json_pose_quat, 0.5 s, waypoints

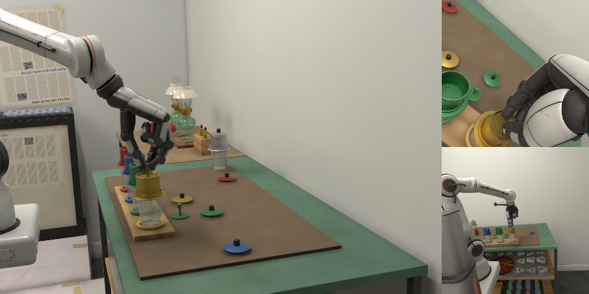R 473 -172 971, -2 0 -100, 99 12 -2, 2, tips 21 54 176, 33 77 178, 8 79 178, -15 61 79, -31 60 73. Base. Camera 307 -1441 1270, 26 94 -21, 96 -28 -3
{"arm": {"position": [0.473, -0.172, 0.971], "rotation": [0.006, -0.661, -0.750, 0.006], "gripper": 0.002, "thumb": [0.021, 0.054, 0.176], "index": [0.033, 0.077, 0.178], "middle": [0.008, 0.079, 0.178], "ring": [-0.015, 0.061, 0.079], "little": [-0.031, 0.060, 0.073]}, "base": [0.000, 0.000, 0.000]}

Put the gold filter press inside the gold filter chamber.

{"arm": {"position": [0.473, -0.172, 0.953], "rotation": [0.000, -0.660, -0.752, 0.001], "gripper": 0.000, "thumb": [0.022, 0.059, 0.174], "index": [0.033, 0.074, 0.177], "middle": [0.008, 0.076, 0.177], "ring": [-0.015, 0.062, 0.079]}}
